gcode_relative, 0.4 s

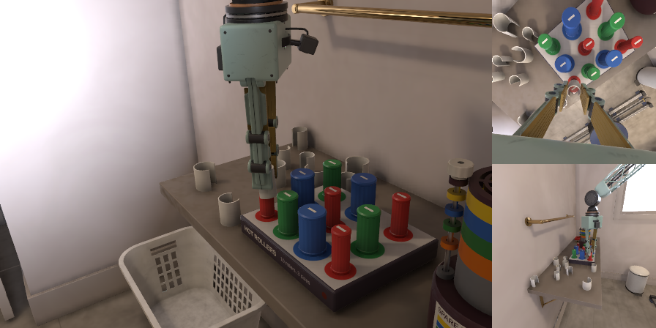R 984 -178 128, 0 0 -100, -71 -70 0, 32. Camera 635 -748 439, 44 80 -41, 86 -51 -7

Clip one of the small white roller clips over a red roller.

G91 G1 X0.0 Y-0.2 Z-34.0 A0.0 B0.0 C0.0 S0.0
